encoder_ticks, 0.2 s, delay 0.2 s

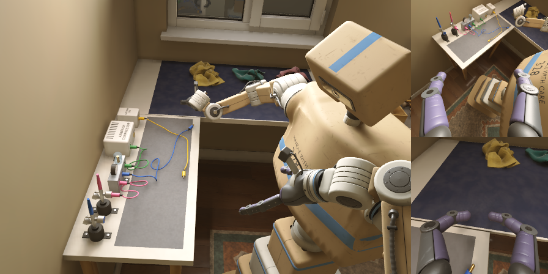R joints -14 58 -4 94 60 -94 141, 219 -757 72, -13 -81 -58, -99 16 0, 29, tips 0 -23 130, 0 22 131. L joints 109 41 -41 141 -78 26 -115, 267 82 389, 25 -66 -71, -85 -50 17, 126, tips 0 75 146, 0 -74 147. Torso joints 482. Base. Camera 561 532 945, -24 -74 -63, -96 26 6
1887,2707,2007,3119,2736,977,3656,29,0,-23,130,0,22,131,3287,2519,1580,3656,1159,2347,741,126,0,75,146,0,-74,147,482,0,0,2048

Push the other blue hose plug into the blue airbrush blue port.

1888,2701,2014,3116,2734,983,3650,28,0,-23,130,0,22,131,3290,2513,1579,3655,1158,2345,746,126,0,75,146,0,-74,147,482,29,80,2050
